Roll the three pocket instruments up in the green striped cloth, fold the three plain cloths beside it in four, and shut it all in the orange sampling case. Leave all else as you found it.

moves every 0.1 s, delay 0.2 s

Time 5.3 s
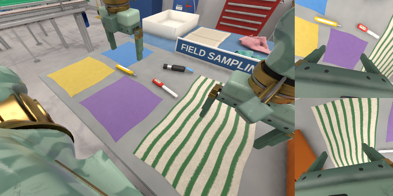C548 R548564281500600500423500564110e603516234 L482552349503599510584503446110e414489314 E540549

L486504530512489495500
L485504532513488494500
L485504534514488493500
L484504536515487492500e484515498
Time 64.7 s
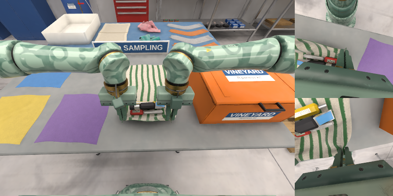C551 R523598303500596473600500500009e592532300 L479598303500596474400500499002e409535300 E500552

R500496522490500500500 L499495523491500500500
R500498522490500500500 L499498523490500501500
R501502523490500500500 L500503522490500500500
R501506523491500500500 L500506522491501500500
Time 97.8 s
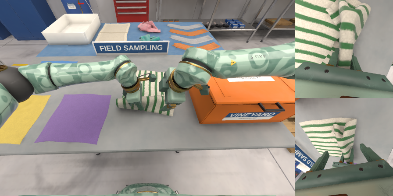C551 R516591322476591533500535406098e601533296 L495614327524597500501500400030e415551301 E500552

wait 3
R500500499501500500500 L500497499497500500500
R499500499502500500500 L500496499494500500500
R499501499503500500500 L501496498491500500500
R499501498503500500500 L500496497490500500500
R499501497503500500500 L500496497490500500500
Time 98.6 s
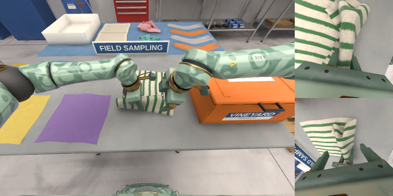C551 R516591322476590535500536407098e601533296 L495613327524597494501494400030e416551301 E500552

R498501497504500500500 L500496498489500500500
R498501498504500500500 L500496498489500500500
R498501499503500500500 L500496498489500500500
R498501498503500500500 L500497497488500500500
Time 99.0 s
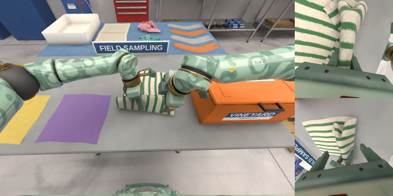C551 R515592321476589539500540408098e600534296 L496612326524595481501480402030e419551302 E500552

R498501498503500500500 L500497497488500500500
R498501498503500500500 L500497497488500500500
R498502499503500500500 L500497498488500500500
L500497498488500500500
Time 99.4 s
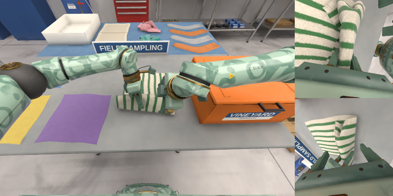C551 R514592321476587544500545411098e599534297 L496611325524590463501461408030e424551303 E500552

R499501499502500500500 L500498498488500500500
R499501498503500500500 L500498498488500500500
R498501498503500500500 L500498497488500500500
R499501499502500500500 L499498498488500500500
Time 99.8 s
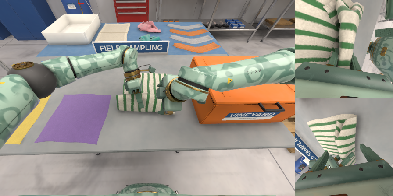C551 R514593321476585546500548412098e598535297 L496610324525581447501445416030e431552304 E500552

R499501499502500500500 L499498498488500500500
R498501499503500500500 L500498498488500500500
L500498498489500500500
R499501498502500500500e497496501 L500498498490501501500
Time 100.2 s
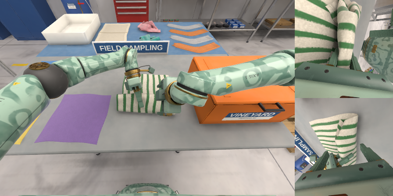C551 R513594320476583550500551414098e597535298 L495610323525570433501431427030e439553305 E500552

R499501498502500500500e497498501 L500499498490501501500
Re497499501 L499499498491500500500
R499500500501500500500 L500498498493500500500
R499500500 L501498499496500500500
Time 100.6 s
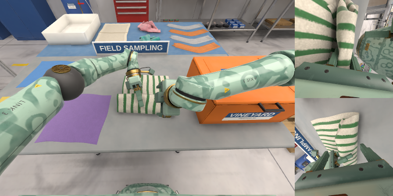C551 R512595320476582552500554416098e596535299 L495610323524559423501421439030e451555304 E500552

L501498499
hold
hold
hold
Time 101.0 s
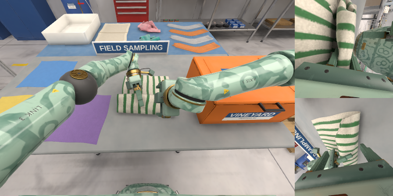C551 R512595320476582553500554416098e596535299 L496609323525556421501418443030e455556303 E500552

hold
L500500499
L499500499
hold
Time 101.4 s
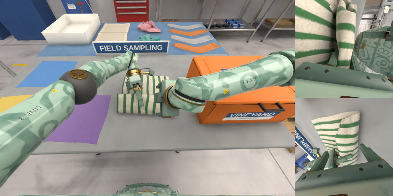C551 R512595320476582553500554416098e596535299 L496609323525556421501418443030e455556303 E500552

hold
hold
R499503500498500500503
R498508501495500500507
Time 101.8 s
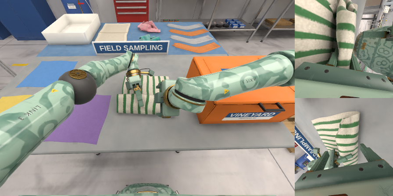C551 R512595320476582553500554416098e596535299 L495609323525556421501418443030e455556303 E500552

R497511502492500500500
R497512502491500500504
R497512502492500500500
R497512503493500500500
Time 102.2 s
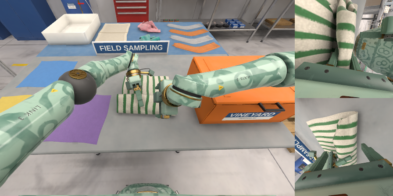C551 R511599321476587544500545411109e596538299 L495609323525556421501418443030e455556303 E500552

R497511503
R497511504498500500500
R497511504499500500500
R497510504
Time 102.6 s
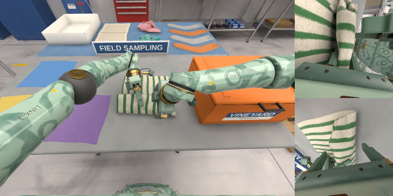C551 R510603322476589538500539408109e595540299 L495609323525556421501418443030e455556303 E500552

R498509504
R498510503499500500500
R497508503
R497506503
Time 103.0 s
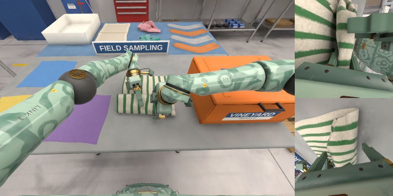C551 R509609325476590537500538407109e593544300 L495609323525556421501418443030e455556303 E500552

R499504501
hold
hold
R500499500500500500495
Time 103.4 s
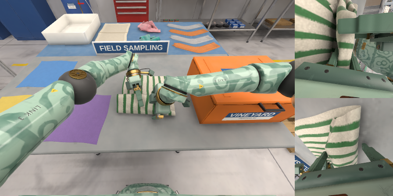C551 R508611326476590536500538407109e592546300 L495609323525556421501418443030e455556303 E500552

R500499502
R500498503500500500495e499495501
R500498503500500500495
R500498503
R500498503500500500495
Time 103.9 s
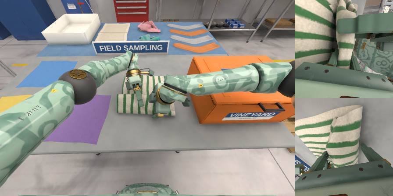C551 R508610326476590536500537407099e592545300 L495609323525556421501418443030e455556303 E500552

R500497503
R500497503501500500495
R500498503
R500498502500500500495
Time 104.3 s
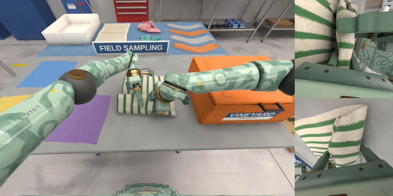C551 R508610328476590536500537407089e592544300 L495609323525556421501418443030e455556303 E500552

R500499501
R500499501500500500495
hold
hold
